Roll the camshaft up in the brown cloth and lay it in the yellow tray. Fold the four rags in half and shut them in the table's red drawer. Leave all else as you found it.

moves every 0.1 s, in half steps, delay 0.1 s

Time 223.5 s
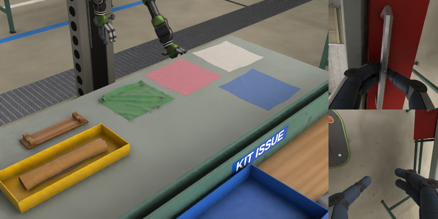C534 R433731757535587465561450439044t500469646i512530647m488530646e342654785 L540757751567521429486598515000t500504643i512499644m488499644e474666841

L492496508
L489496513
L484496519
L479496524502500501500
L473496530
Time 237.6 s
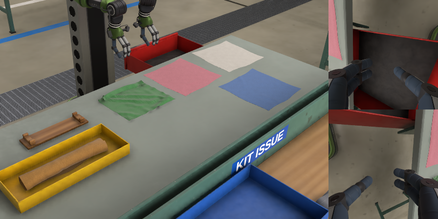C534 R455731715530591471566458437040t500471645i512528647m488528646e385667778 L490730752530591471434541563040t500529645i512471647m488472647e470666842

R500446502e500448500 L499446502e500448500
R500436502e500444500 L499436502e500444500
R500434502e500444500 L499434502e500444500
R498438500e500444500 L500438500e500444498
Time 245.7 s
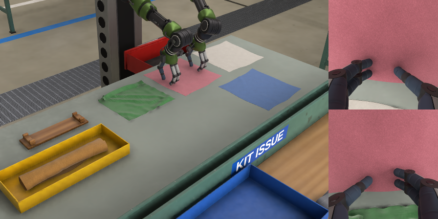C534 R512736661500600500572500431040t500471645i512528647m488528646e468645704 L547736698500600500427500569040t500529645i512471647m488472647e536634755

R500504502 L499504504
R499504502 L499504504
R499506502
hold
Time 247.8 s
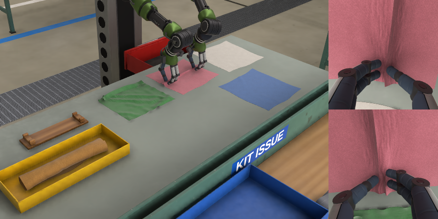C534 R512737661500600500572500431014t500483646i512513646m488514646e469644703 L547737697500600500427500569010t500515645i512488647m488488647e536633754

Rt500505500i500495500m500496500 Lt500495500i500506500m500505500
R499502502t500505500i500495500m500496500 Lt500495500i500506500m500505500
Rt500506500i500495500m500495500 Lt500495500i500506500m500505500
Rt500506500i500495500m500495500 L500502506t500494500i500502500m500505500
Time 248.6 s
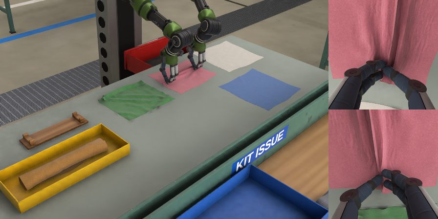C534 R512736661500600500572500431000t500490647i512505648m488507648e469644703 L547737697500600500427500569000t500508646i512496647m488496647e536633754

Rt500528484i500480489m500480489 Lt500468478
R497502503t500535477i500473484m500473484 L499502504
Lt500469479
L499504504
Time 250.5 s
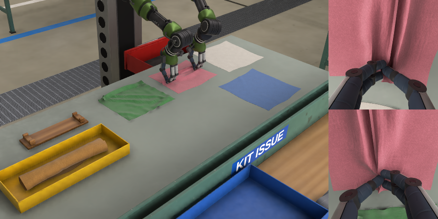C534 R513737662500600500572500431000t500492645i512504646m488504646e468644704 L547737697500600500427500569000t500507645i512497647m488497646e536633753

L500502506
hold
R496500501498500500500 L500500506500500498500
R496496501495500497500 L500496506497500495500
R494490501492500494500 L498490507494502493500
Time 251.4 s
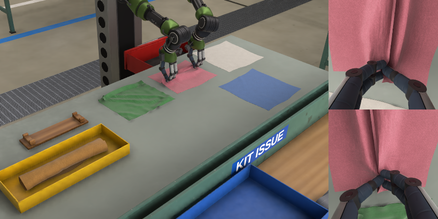C534 R512734661505600495572493431000t500493645i512503646m488504646e464647708 L546734698505600495428507569000t500507645i512497647m488497646e533639762

R495464505483500484500 L498464509483500484500
R495460505483500484500 L498462509483500482500
R495458505483500482500 L498460509483500482500
R495456505481500482500 L498456509483500482500
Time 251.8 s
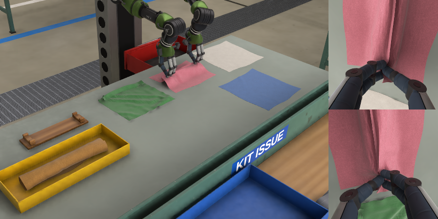C534 R512728662514598486571480432000t500493645i512503646m488504646e456651715 L546728698515598486429520568000t500507645i512497647m488497646e528646773

R495456505481500482500 L498456509483500482500
R497454505482500484500 L499454511483500482500
R497454505483500484500 L501454510485500481500
R498452507483500484500 L501454510485500483500
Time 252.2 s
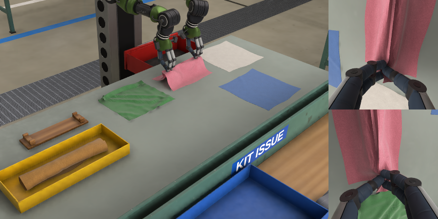C534 R512721662524594477568467435000t500493645i512503646m488504646e449653722 L546721699524594477432534565000t500507645i512497647m488497646e524650782

R498452507483500484500 L501454510485500483500
R498452509483500484500 L501452512485500483500
R496450509483502484500 L501450512485500483500
R499448511483502484500 L500448515485500483500
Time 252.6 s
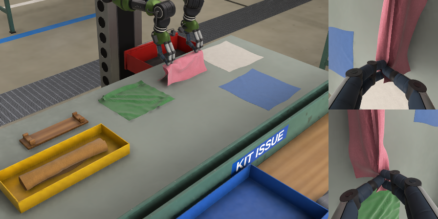C534 R512713663533589469565455439000t500493645i512503646m488504646e443654728 L546713700533589469436545562000t500507645i512497647m488497646e521652790

R499446511483500484500 L501448514485498483500
R499446513485500483500 L502446516483498484500
R499444513483500484500 L502446516483500484500
R499452511486500487500 L501452514486500485500
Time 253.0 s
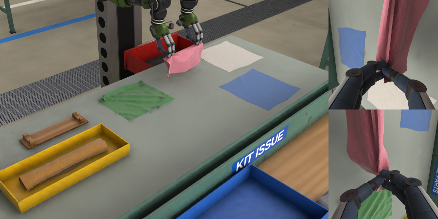C534 R512705665541583461560444443000t500493645i512503646m488504646e437654734 L547705701541583462440556557000t500507645i512497647m488497646e519653797

R498468507
hold
hold
R498498500
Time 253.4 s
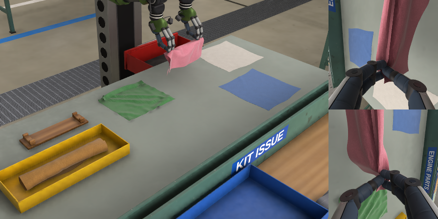C534 R513700666544579458557439446000t500493645i512503646m488504646e433654736 L547700702545579457443562554000t500507645i512497647m488497646e518654801

L501498504
hold
hold
hold
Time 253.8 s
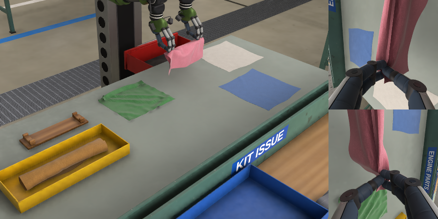C534 R513700666544579458557439446000t500493645i512503646m488504646e433654737 L547700702545579457443562554000t500507645i512497647m488497646e518654801

hold
hold
hold
hold
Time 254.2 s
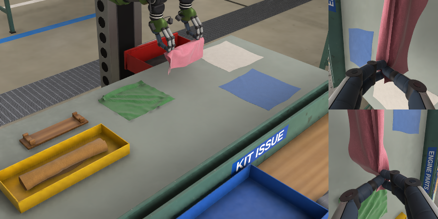C534 R513700666544579458557439446000t500493645i512503646m488504646e433654737 L547700702545579457443562554000t500507645i512497647m488497646e518654801

hold
hold
hold
hold
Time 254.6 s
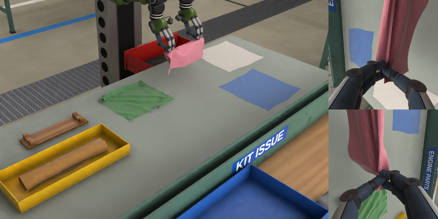C534 R513700666544579458557439446000t500493645i512503646m488504646e433654737 L547700702545579457443562554000t500507645i512497647m488497646e518654801

R503496528 L507498529
R508494556498502499500 L512496555
R512494580 L516494579500502498500
R512494588497502497500 L516494589
R511494592497502497500 L515494591
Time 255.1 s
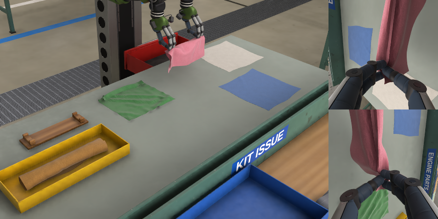C534 R514699672544579457557438446000t500493645i512503646m488504646e430654738 L548699708545579457443562555000t500507645i512497647m488497646e517654807

R511496592 L514496589499502496500
R510496590500502498500 L514498587
R508498591500502498500 L512498588497502497500
R507498593499502496500 L510498590
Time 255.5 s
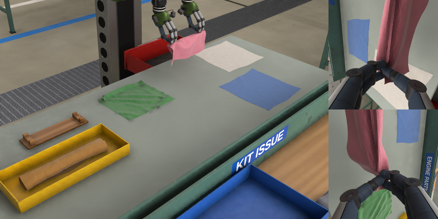C534 R516699687545577455555437446000t500493645i512503646m488504646e423653740 L551699723545578456445563555000t500507645i512497647m488497646e514653821

R506500597 L509500595
R506500604498502499500 L511500600
R505502610 L510502607500502498500
R505504618500502500500 L510504615
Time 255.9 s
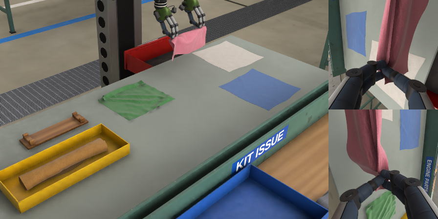C534 R518699703545576454554435446000t500493645i512503646m488504646e418652737 L553699738545577455446564555000t500507645i512497647m488497646e508650834

R504508623 L509508619
R502510623 L507510618
R500514615500502500500 L505512610500502500500
R495516596 L501514593
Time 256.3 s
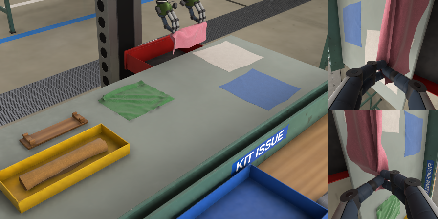C534 R519700722545576453553435446000t500493645i512503646m488504646e418652731 L555700757545577454446564555000t500507645i512497647m488497646e495644847

R492520574502502501500 L495518571502502500500
R489526548505502503500 L491526548504500501500
R487536530508500506500 L489536530507500504500
R486548518510500508500 L490548519510500508500
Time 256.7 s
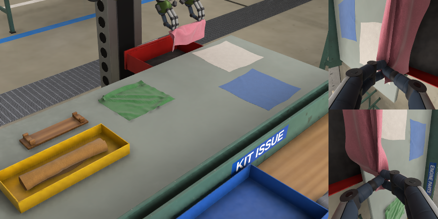C534 R518703736544576453553436445000t500493645i512503646m488504646e421652728 L554703770544577454447564556000t500507645i512497647m488497646e481638849

R486560512511500510500 L491560513511500510500
R490568509511500510500 L492566508511500510500
R493570506511500510500 L493570506511500510500
R495570503511500510500 L497568503511500510500
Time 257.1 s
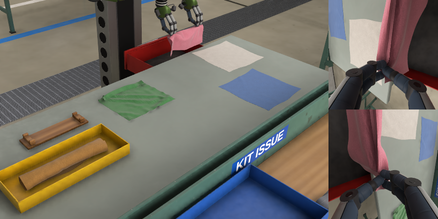C534 R517712739540581457556441441000t500493645i512503646m488504646e421653728 L552712773540582458444558559000t500507645i512497647m488497646e481639847

R498568499511500510500 L499566502511500510500
R500566498511500510500 L500564500511500510500
R500564498511500510500 L502564500511500510500
R500564498511500510500 L503564497511500510500
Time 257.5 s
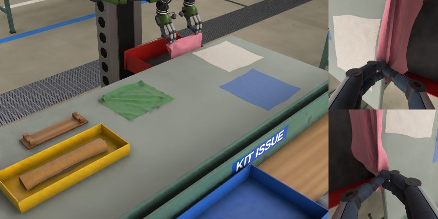C534 R516723739536585462559448438000t500493645i512503646m488504646e424653729 L552723773535586463441551562000t500507645i512497647m488497646e485642843

R501564496511500510500 L503564497511500510500
R502564493511500510500 L505564495510500508500
R504562493509500510500 L505560495508500508500
R503544495 L503544497
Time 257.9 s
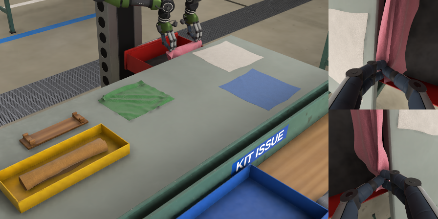C534 R517734739531589467561455435000t500493645i512503646m488504646e428654731 L552734773531590468438544565000t500507645i512497647m488497646e490646838

L502522500503500503500
R498508499502500501500 L500506500502500501500
hold
hold
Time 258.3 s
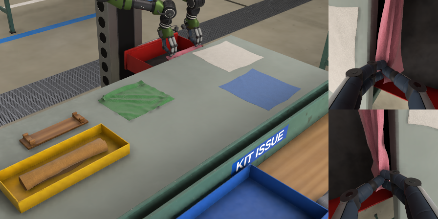C534 R517740738528591470563459434000t500493645i512503646m488504646e431654732 L553740772528591471437541566000t500507645i512497647m488497646e493648834

hold
hold
hold
hold
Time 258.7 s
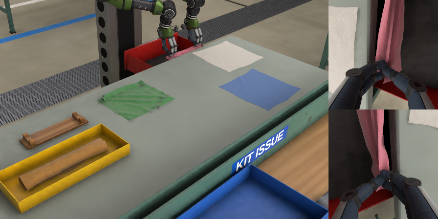C534 R517740738528591470563459434000t500493645i512503646m488504646e431654732 L553740772528592471437540566000t500507645i512497647m488497646e494648834

hold
hold
hold
hold
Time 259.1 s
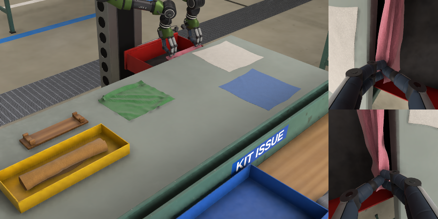C534 R517740738528591470563459434000t500493645i512503646m488504646e431654732 L553740772528592471437540566000t500507645i512497647m488497646e494648834

hold
hold
hold
hold
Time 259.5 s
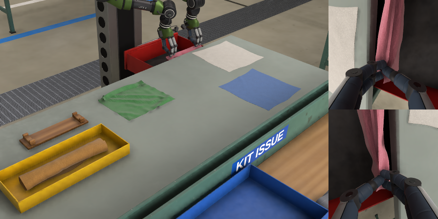C534 R517740738528591470563459434000t500493645i512503646m488504646e431654732 L553740772528592471437540566000t500507645i512497647m488497646e494648834

hold
hold
hold
R498508500 L498508500
R497516503 L494516501
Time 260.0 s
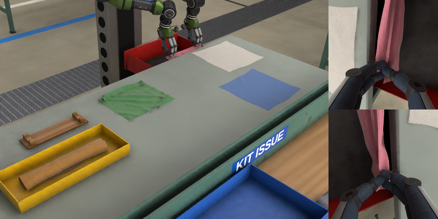C534 R517740738528591470563459434000t500493645i512503646m488504646e431654732 L553740772528592471437540566000t500507645i512497647m488497646e494648834

R495522505 L492524502
R494524508 L489524505
R489524513500498502500 L484524512
R482524519 L480524517500500502500
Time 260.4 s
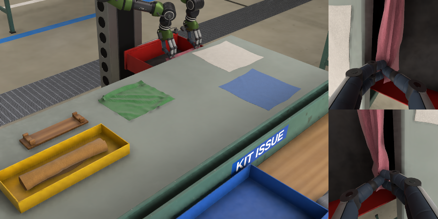C534 R516743739528591470563459434000t500493645i512503646m488504646e432654732 L552743773528592471437540566000t500507645i512497647m488497646e494648834

R473526525502500501500 L474526527
R469528531502500501500 L469528533
R464534536505500503500 L464532538502500501500
R461538541 L461538541505500503500
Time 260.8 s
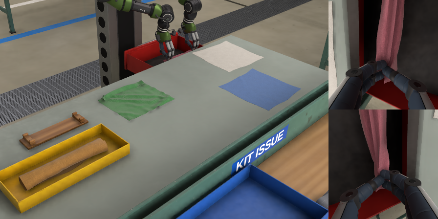C534 R513747743527592471563460434000t500493645i512503646m488504646e432654731 L548747776527592471437540566000t500507645i512497647m488497646e493647836

R459542543505500505500 L459542541505500505500
R459544543505500505500 L459544543505500505500
R461542541 L461542541
R464538536505500503500 L464538538503500503500
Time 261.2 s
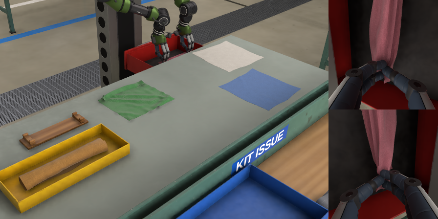C534 R507754750525593473564463433000t500493645i512503646m488504646e432654731 L542754783525593474436537567000t500506645i512497647m488497646e491646838

R467534533505500503500 L467534533503500503500
R470534530 L470532530503500503500
R472532528503500503500 L472530528503500503500
R473528525503500503500 L474528527503500503500
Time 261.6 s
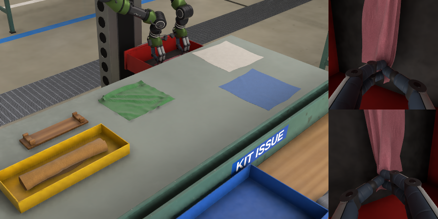C534 R501760755524594475565466432000t500493645i512503646m488504646e433654731 L536760789524594475435534568000t500506645i512497647m488497646e490646839

R475524525 L475526525
R477524522502500501500 L477524524502500501500
R479522522502500501500 L479522522
R479520522 L479520522
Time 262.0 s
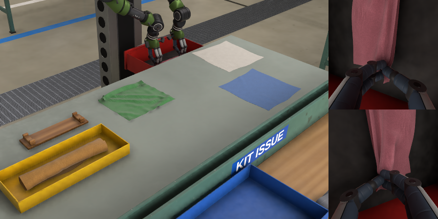C534 R497765760522594476565467432000t500493645i512503646m488504646e434654731 L532765793522595476435532568000t500506645i512497647m488497646e490645839

R480518519502500501500 L481518521
R480518519 L480518519502500501500
R482516517502500501500 L482516517
R484514517 L484514517
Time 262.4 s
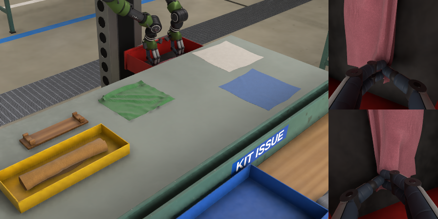C534 R494768763522595477565468431000t500493645i512503646m488504646e436654732 L529768797522595477435532569000t500506645i512497647m488497646e490645840

hold
hold
hold
R498500500
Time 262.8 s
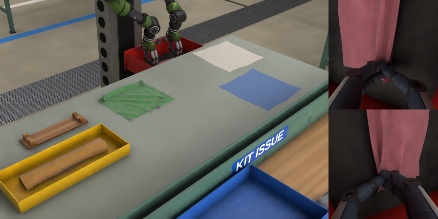C534 R492770765521595477566469431000t500493645i512503646m488504646e437654732 L527770799522595478434531569000t500506645i512497647m488497646e490645840

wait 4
R500500498 L500500498
hold
L500502498
hold
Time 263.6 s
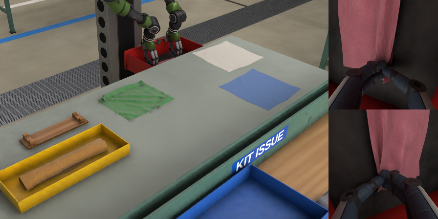C534 R492770765521595478566469431000t500493645i512503646m488504646e437654732 L527770799522595478434531569000t500506645i512497647m488497646e490645840

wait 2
Rt500531480m500476486 Lt500470480i500525485m500525485
Rt500521487i500486491m500485491 Lt500480487i500515491m500515491
R498502500t500500497i500505498m500504498 Lt500500497i500495498m500496498
Rt500484500i500518500m500517500 Lt500516501i500483500m500482500
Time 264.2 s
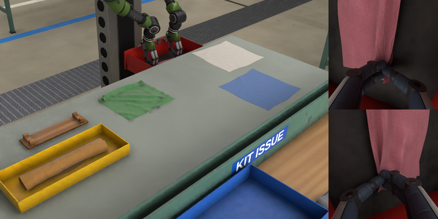C534 R492770765521595478566469431000t500494645i512503646m488504646e437654732 L527770799521595478434531569000t500507644i512497646m488496646e491645840

Rt500481501i500520501m500519501 Lt500519502i500480501m500480501
Ri500517502m500516502 Lt500517502i500482501m500483501
Rt500493501i500508501m500507501 Lt500507500i500492500m500493500
Ri500502500m500502500 Lt500505501m500498500
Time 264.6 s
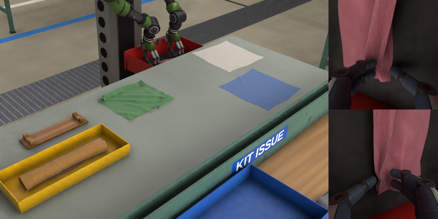C534 R492770765521595478566469431027t500478644i512523646m488522647e437654732 L527770798522595478434531569027t500522645i512478646m488477646e491645840

Rt500496501
L499500502t500504501
hold
Rt500495502 Lt500504501
R500500500 L498498500t500504501
R500494498 L500494500500500502500t500504501
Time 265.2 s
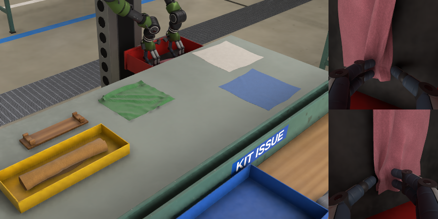C534 R492770765521595478566469431028t500478645i512523646m488523647e437654732 L527770799522595478434531569029t500523645i512477646m488477646e490645840

R500488498500500502500t500495502 L500486500t500504501
R500480498t500495501 L502478500502500501500t500503501
R500470498502500501500t500499500 L501470498t500499500
R501464498500500500500t500502499 L501462498500500500500t500497499
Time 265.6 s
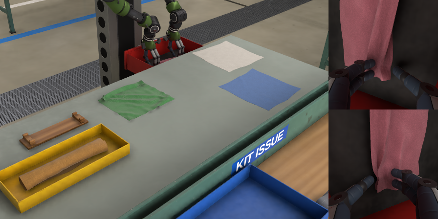C534 R492768765521595478566470431033t500473647i512523646m488523647e436654731 L527768799521595478434530569033t500527646i512477646m488477646e489645840

R503458495498500499500t500503499 L503458495498500499500
R507450494495500495500 L504450493495500495500
R508444490495500495500 L508444490495500495500t500499500
R512436489494500493500 L511436487495500495500
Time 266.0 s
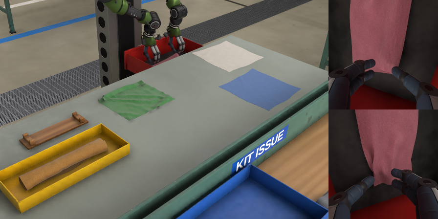C534 R492762764521595477566469431031t500475646i512523646m488523647e431654729 L528762798521595478434531569031t500524645i512477646m488477646e486642844

R513430484495500495500 L515430486495500495500
R516422483495500495500 L516422483494500493500
R518422481495500495500 L516422483494500493500
R513442486 L513442484
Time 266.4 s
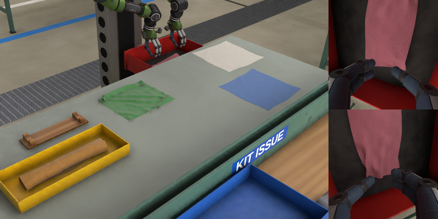C534 R494751762524594475565465432031t500475646i512523646m488523647e426653726 L530750796524594475435535568030t500524645i512477646m488477646e482639848

R506468492 L506468492
hold
hold
hold
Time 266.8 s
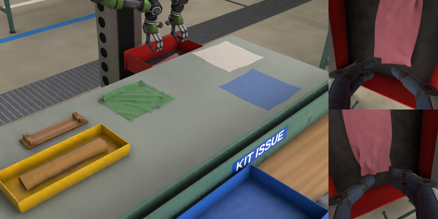C534 R496743761526593473564463433031t500475646i512523646m488523647e423653725 L531743794526593473436537567030t500524645i512477646m488477646e480637851

L517516485505500505500t500496500i500503500m500504500
L534532471509498510500i500504500
L548546461514498513500t500496500i500504500m500505500
L547550459514498515500t500497499m500502499
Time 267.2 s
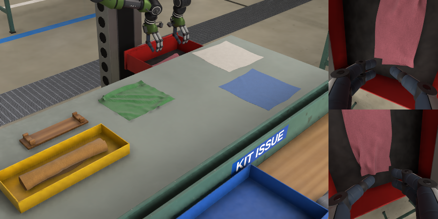C534 R496743761526593473564463433031t500475646i512523646m488523647e423653725 L533745792524594475435535568025t500521645i512479646m488479646e482639847

L544550462516498515500t500489497i500508498m500508498
L539548467517496516500t500497500i500502500m500502500
L534546473517496516500t500493498i500506499m500506499
L529544476516496515500t500505502i500497501m500497501
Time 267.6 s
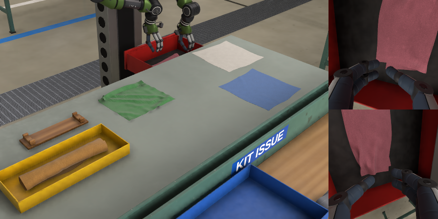C534 R496743761526593473564463433031t500475646i512523646m488523647e423653725 L541754786516597483432523569012t500514644i512485645m488485645e492648834

L522542480514498513500
L519542485514500513500t500506502
L516542488512500514500
L514540488511500512500
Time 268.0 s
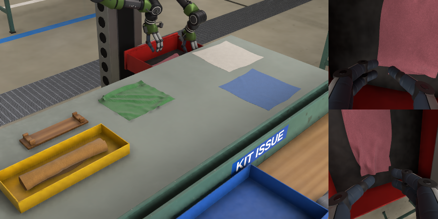C534 R496743761526593473564463433031t500475646i512523646m488523647e423653725 L545762783507599493429511570019t500518646i512482646m488482646e503652824

L510538491511500512500
L507536494511500510500
L503526497508500508500
hold
